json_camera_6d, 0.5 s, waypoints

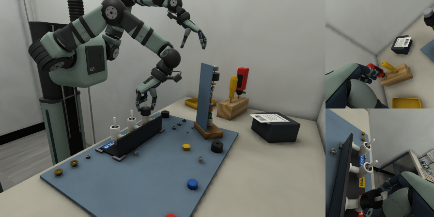R -63 -2 715, -2 94 35, -96 8 -27, 22, tips 13 16 105, 13 64 106, 5 38 54, -9 36 48. L 138 -286 885, -3 94 34, -96 -12 25, 81, tips 13 10 103, 18 -89 104, 3 -89 105, -11 -90 102. Base. Camera 352, 2 -94 -34
{"right": {"position": [-0.063, -0.002, 0.715], "rotation": [0.279, 0.341, -0.898, -0.960, 0.082, -0.267], "gripper": 0.022, "thumb": [0.013, 0.016, 0.105], "index": [0.013, 0.064, 0.106], "middle": [0.005, 0.038, 0.054], "ring": [-0.009, 0.036, 0.048]}, "left": {"position": [0.138, -0.286, 0.885], "rotation": [-0.273, 0.324, -0.906, -0.962, -0.117, 0.247], "gripper": 0.081, "thumb": [0.013, 0.010, 0.103], "index": [0.018, -0.089, 0.104], "middle": [0.003, -0.089, 0.105], "ring": [-0.011, -0.090, 0.102]}, "base": [0.000, 0.000, 0.000]}

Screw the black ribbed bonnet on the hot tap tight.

{"right": {"position": [-0.063, -0.003, 0.714], "rotation": [0.691, 0.270, -0.670, -0.722, 0.229, -0.653], "gripper": 0.028, "thumb": [0.013, 0.012, 0.105], "index": [0.013, 0.067, 0.106], "middle": [0.005, 0.037, 0.054], "ring": [-0.009, 0.036, 0.048]}, "left": {"position": [0.138, -0.286, 0.885], "rotation": [-0.273, 0.324, -0.906, -0.962, -0.117, 0.248], "gripper": 0.081, "thumb": [0.013, 0.010, 0.103], "index": [0.018, -0.089, 0.104], "middle": [0.003, -0.089, 0.105], "ring": [-0.011, -0.090, 0.102]}, "base": [0.000, 0.000, 0.000]}
